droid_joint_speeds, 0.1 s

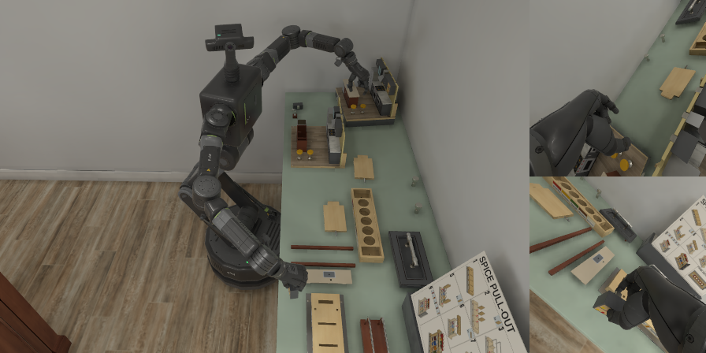R joints 71 72 -81 47 128 -60 -67, 475 -613 911, 0 1 -100, 88 48 0, 20, tips 15 22 124, 15 69 125, 7 45 63, -10 42 56, -22 42 51. L joints 123 80 -114 104 88 -60 15, 471 408 1072, -1 0 -100, -98 18 1, 34, tips 15 -13 124, 14 -80 125, 6 -43 74, -10 -40 66, -21 -39 60. Torso joints 325. Base. Camera 672 -1308 2124, -28 66 -69, 93 35 -3

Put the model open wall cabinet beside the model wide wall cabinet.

[-0.01, 0.01, 0.00, 0.00, 0.01, 0.00, -0.01, 0.95, 0.000, 0.000, 0.000, 0.000, 0.000, 0.000, 0.000, 0.000, 0.000, 0.000, 0.000, 0.000, 0.000, 0.000, 0.000, 0.01, 0.01, 0.00, 0.02, -0.01, -0.01, 0.01, 0.65, 0.000, 0.000, 0.000, 0.000, 0.000, 0.000, 0.000, 0.000, 0.000, 0.000, 0.000, 0.000, 0.000, 0.000, 0.000, 0.000, -0.105, -0.019, 0.44]
